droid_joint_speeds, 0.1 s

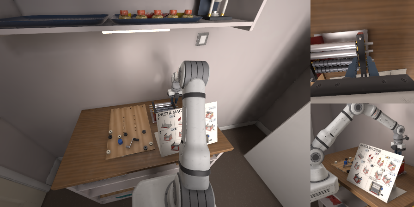R joints 13 42 84 0 54 -14, 659 -143 1000, 0 0 -100, 2 -100 0, 24. Torso joints 569. Base. Camera 7 135 1608, 73 -14 -67, -18 -98 0

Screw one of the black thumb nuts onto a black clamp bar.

[-0.13, -0.18, -0.01, 0.00, 0.16, -0.30, 0.64, 0.000, 0.000, 0.000, 0.00]
